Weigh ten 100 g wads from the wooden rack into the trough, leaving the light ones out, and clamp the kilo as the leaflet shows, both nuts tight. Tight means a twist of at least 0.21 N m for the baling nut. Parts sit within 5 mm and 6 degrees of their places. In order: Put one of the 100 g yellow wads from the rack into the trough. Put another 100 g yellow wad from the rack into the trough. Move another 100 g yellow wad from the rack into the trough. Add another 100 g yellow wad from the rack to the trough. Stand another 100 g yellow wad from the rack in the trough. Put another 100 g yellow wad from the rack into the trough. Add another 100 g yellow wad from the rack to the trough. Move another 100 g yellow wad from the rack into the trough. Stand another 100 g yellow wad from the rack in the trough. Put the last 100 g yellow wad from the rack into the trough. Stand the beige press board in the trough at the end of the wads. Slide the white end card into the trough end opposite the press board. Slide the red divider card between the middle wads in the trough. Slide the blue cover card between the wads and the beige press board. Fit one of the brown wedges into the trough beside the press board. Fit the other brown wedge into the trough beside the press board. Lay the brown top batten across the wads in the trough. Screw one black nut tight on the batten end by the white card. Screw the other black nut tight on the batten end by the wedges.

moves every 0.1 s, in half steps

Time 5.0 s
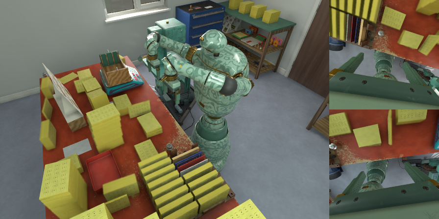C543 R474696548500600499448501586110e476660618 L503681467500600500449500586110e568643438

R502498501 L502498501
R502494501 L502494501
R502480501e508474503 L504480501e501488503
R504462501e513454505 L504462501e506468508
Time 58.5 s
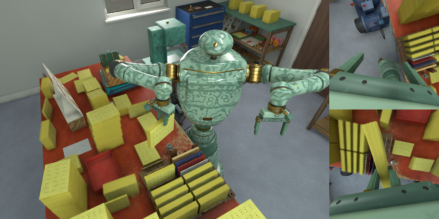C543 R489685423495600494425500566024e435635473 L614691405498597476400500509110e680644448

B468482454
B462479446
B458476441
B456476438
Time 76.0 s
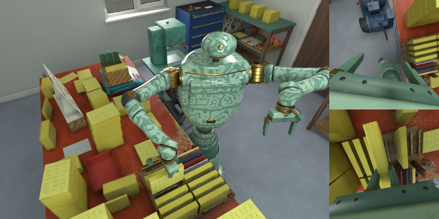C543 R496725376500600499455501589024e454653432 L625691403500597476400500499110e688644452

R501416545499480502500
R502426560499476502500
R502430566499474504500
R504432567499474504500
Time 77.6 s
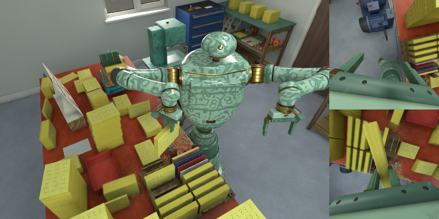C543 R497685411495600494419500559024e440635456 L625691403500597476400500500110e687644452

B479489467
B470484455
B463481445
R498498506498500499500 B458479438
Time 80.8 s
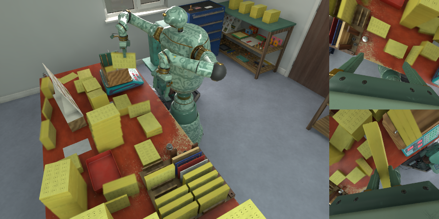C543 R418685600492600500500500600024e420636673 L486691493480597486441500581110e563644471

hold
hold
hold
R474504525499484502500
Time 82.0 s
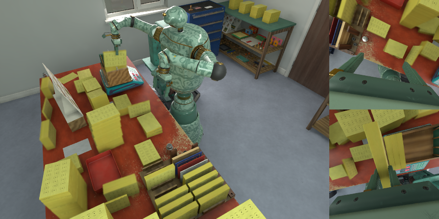C543 R396690621486599494460500592024e425652691 L486690493480597486441500581110e563644471

hold
hold
hold
R501498503
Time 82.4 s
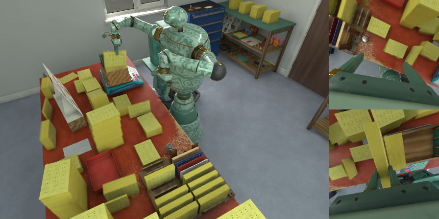C543 R396690621486599495460499592024e425652691 L486690493480597486441500581110e563644471

hold
hold
R483504543
R464508585
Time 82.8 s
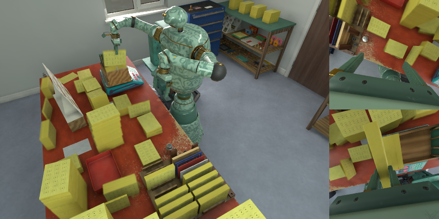C543 R395690624486599495460499592024e427654693 L486691493480597486441500581110e563644471

R456512603
R457514601502500501500
R459520589
R466530573
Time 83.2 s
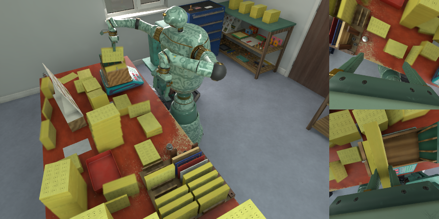C543 R386694645486599495460499592024e435662703 L486690493480597486441500581110e563644471

R477556547
R490580522
R496592505
R499592497
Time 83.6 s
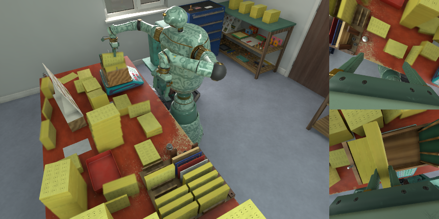C543 R382712651486599496460499592024e439666706 L486690493480597486441500581110e563644471

R501578498
R506560502
R514534507e516516508
R520514509501500498500
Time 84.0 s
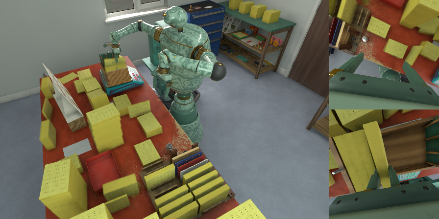C543 R383723652486599496460498592024e441668707 L486691493481597486441500581110e563644471

R508508501504500489500
R491510495509500480500
R484516492509500480500
R487522494506500483500
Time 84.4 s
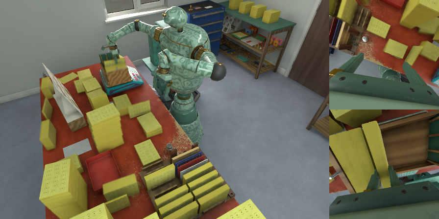C543 R382726651499600501460499592024e435665703 L486691493481597486441500581110e563644471

R493526495493500485500
R497528497481500487500
R498524499484500492500
R500520500
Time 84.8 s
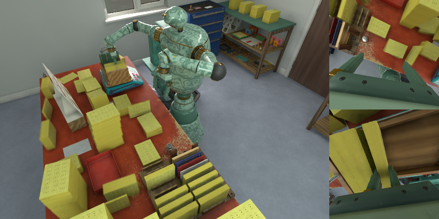C543 R381732651508599492460511591024e433665700 L486690493480597486441500581110e563644471

R501510498
R501502498500500500509
hold
hold
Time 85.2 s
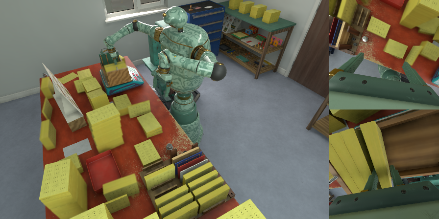C543 R381733650508599492460511591033e432665700 L486690493480597486441500581110e563644471

hold
R500494500
R499468502
R502440501501500503500
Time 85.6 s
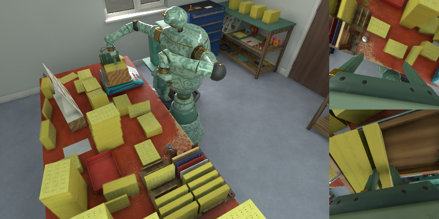C543 R381729651507599492460511591033e433665701 L486691493481597486441500581110e563644471

R511426481508500507500
R522426455515502512500
R536440434514506515500
R547460425507512515500
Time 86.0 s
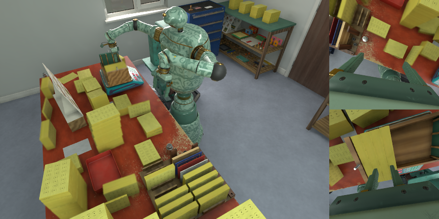C543 R386716642499600499462500592033e431662699 L486691493481597486441500581110e563644471

R557478422502518513500e482478479
R564490418498522512500e479472474 Le499496502
R565494417496522511500
R565494417495524513500
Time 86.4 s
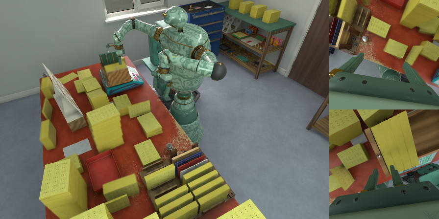C543 R400712623487599500479497598033e427657694 L486691493481597486441500581110e563644471

R567494415495524513500
R567494417494522511500
R567494417494522511500
R563494422496522511500
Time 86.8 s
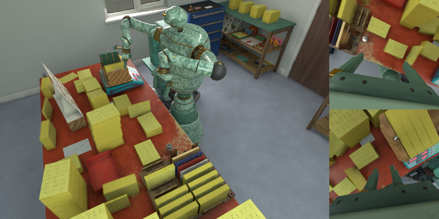C543 R412711607479598500494498600033e418648678 L486690493481597486441500581110e563644471

R540498450497514508500
hold
hold
hold
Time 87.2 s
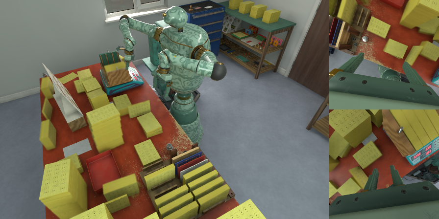C543 R417711601475597501500499600033e416644670 L486691493481597486441500581110e563644471

hold
B501502503
B504506509
B507511515
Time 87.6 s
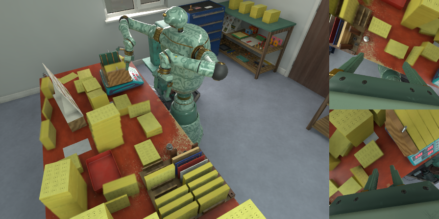C543 R417711597475597500498500600033e415644667 L488690491481597485439500580110e564644470

B509516522
B512520528
R503498497 B514524534
B517529540
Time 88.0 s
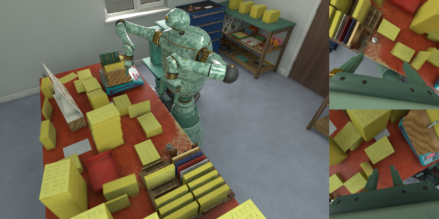C543 R419711575476597498489500599033e411644647 L500690476482597484432500574110e576644463

B519533545
B520536549
B522539554
B524542558
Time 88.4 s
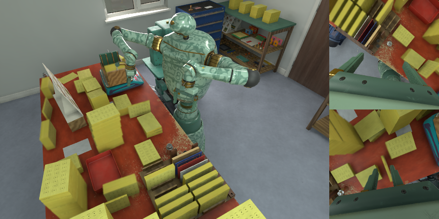C543 R428711540476597494474500597033e408644611 L522690454485597481422500562110e599644454

B525545561
B525547564
B526548566
B527549567
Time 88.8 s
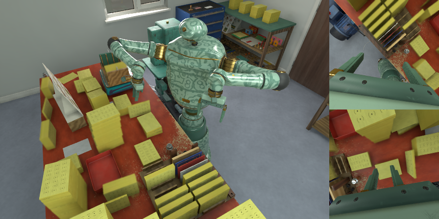C543 R446711497478597490456500590033e413644565 L555690432489597479411500546110e630644446

B527550568
B527550569
B527550569
B527549567
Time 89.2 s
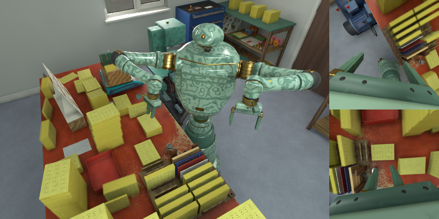C543 R470711462480597486440499580033e427644517 L589691417493597477404500529110e664644446

B526548565
B526546563
B525544560
B523541557
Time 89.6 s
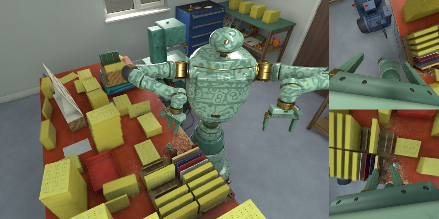C543 R506711427483597482425499566033e449644476 L632691408498597476400500508110e695644451

B521538553
B520535548
B518532543
B516528538
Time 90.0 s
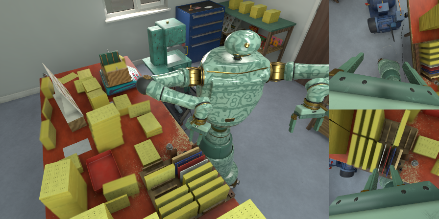C543 R530711410486597480417499556033e472644447 L658691408501597476400500496110e719644459

B513523532
B511519526
B509514520
B506509513
